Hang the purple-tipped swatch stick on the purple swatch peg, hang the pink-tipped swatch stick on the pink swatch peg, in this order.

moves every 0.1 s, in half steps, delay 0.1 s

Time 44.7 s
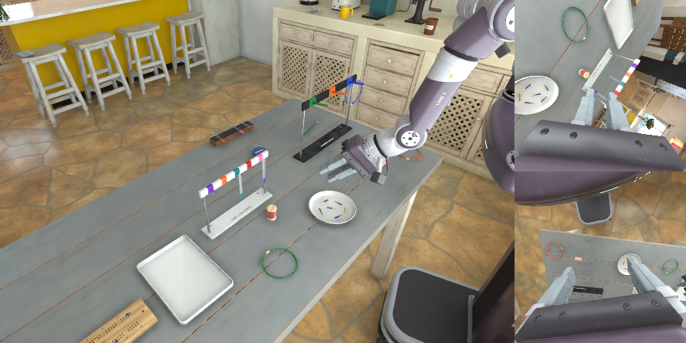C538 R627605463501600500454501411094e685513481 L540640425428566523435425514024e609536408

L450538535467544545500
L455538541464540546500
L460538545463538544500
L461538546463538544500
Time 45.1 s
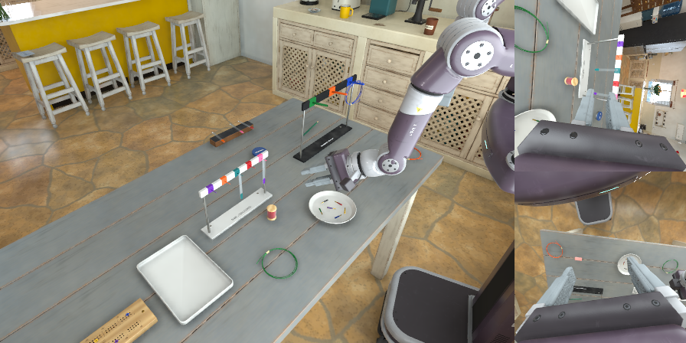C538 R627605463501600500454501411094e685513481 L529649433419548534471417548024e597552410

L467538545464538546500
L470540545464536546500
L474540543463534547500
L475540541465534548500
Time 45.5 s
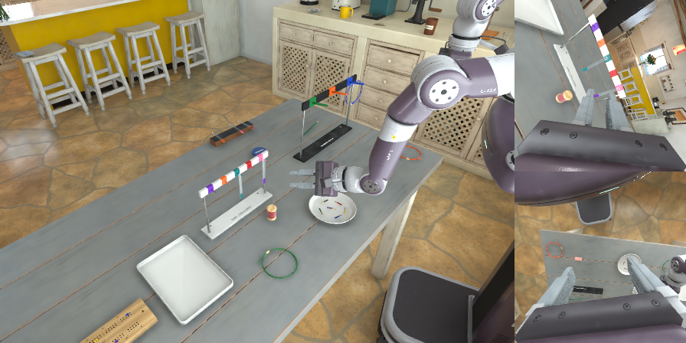C538 R627605463501600500454501411094e685513481 L522657442416532545512430571024e590570412

L478542541465536548500
L484542540463534547500
L488540541463534547500
L489538543464532546500
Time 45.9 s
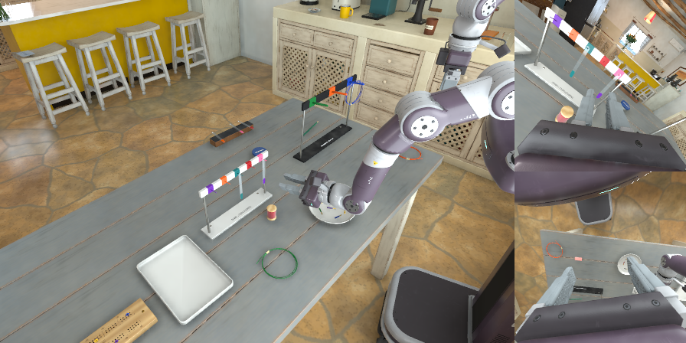C538 R627605463501600500454501411094e685513481 L517666451421517559550461577024e586590412

L492534542467528542500
L495526539473522535500
L491514531484512520500
L489504524493506509500
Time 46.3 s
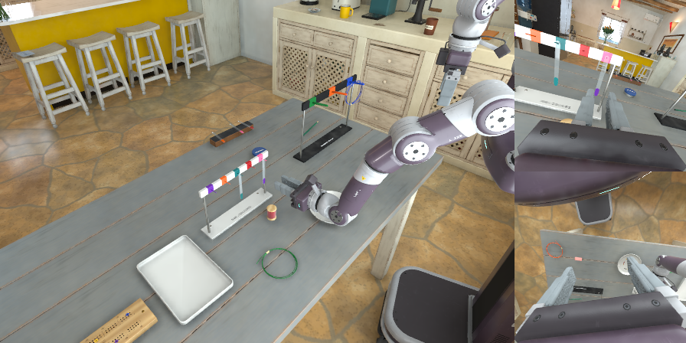C538 R627605463501600500454501411094e685513481 L514673459429509570570493571024e586605412

L492498517
L495498509
hold
L500498503
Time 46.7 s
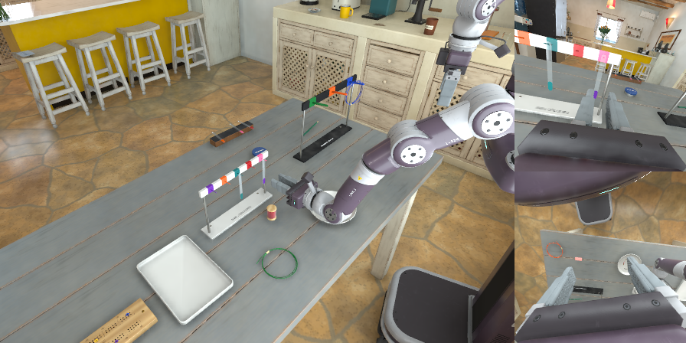C538 R628605463501600500454501411094e685513481 L512674462430509571571496570024e586608414

hold
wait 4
L504496501
hold
L504496501
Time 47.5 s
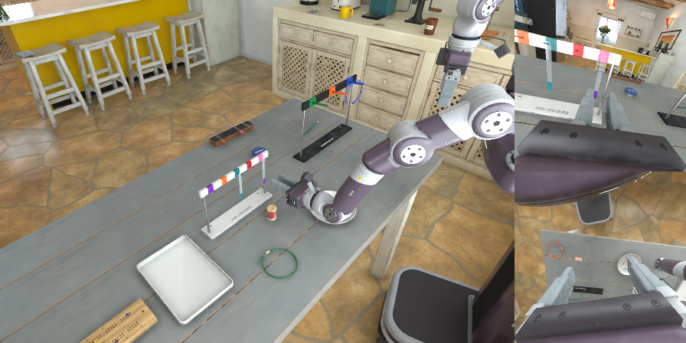C538 R627605463501600500454501411094e685513481 L512674462430509571571496570024e586608414

hold
hold
L494496508
L483494515
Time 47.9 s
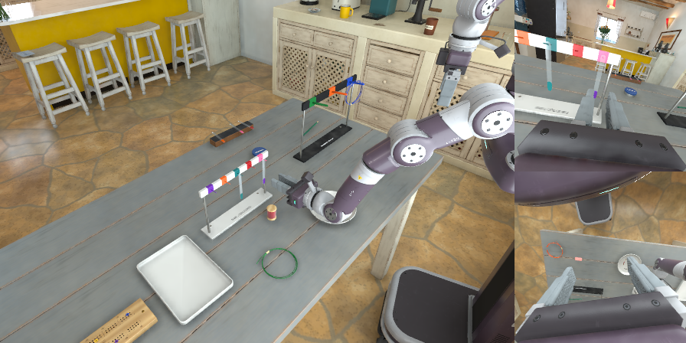C538 R627605463501600500454501411094e685513481 L512673462430509571571496570024e586608414

L470492525
L461490530499500502500
L464494533
L472496526
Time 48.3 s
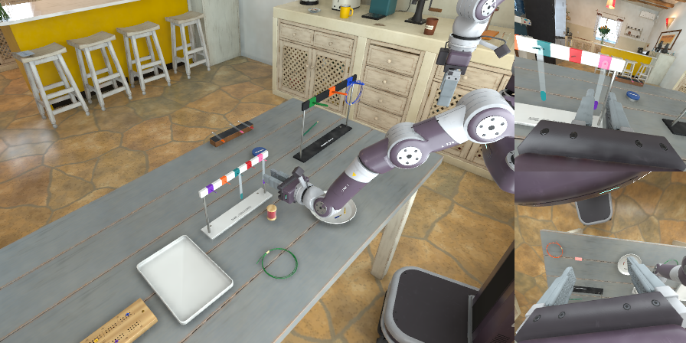C538 R627605463501600500454501411094e685513481 L505672468430509571571496570024e586611416

L484496518500498500500
L491496511
L495496506
hold
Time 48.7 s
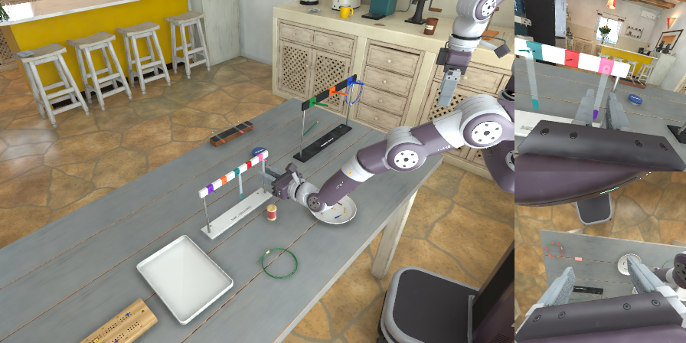C538 R628605463501600500454501411094e685513481 L502672471430509571571496571024e587615418

L502498501
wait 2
L503498500500500500497
hold
L502496501500500500497
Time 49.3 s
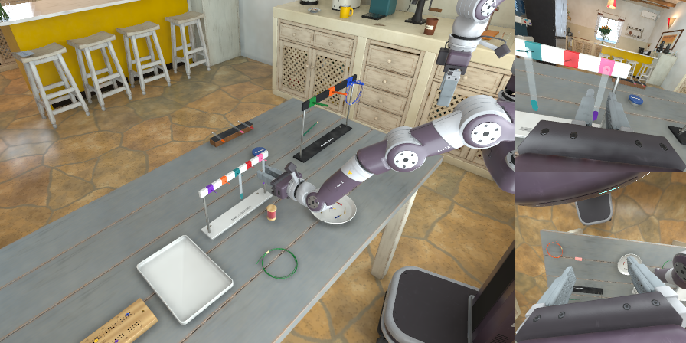C538 R627605463501600500454501411094e685513481 L501672471430509571571496571021e587616418

L502496501
L503496500499500502497
L503498500
L503498500500500500497
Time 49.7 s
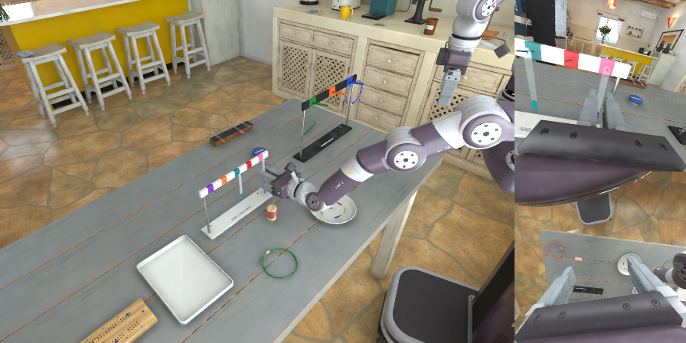C538 R627605463501600500454501411094e685513481 L501672471430509571571496571015e587616418

hold
L502496501500500500497
hold
L504498501500500500497
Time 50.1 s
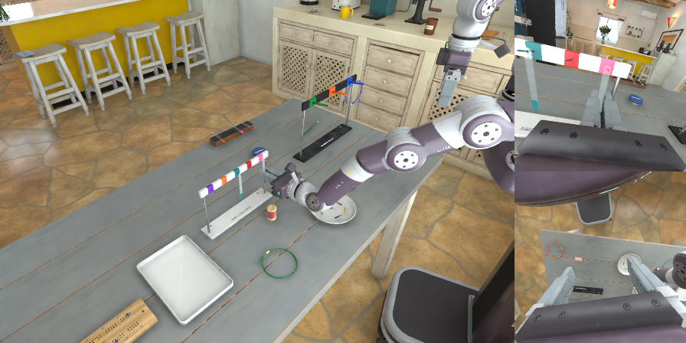C538 R627605463501600500454501411094e685513481 L501672471430509571571496571010e587616418

L504498501
hold
hold
L507494495
L513492490
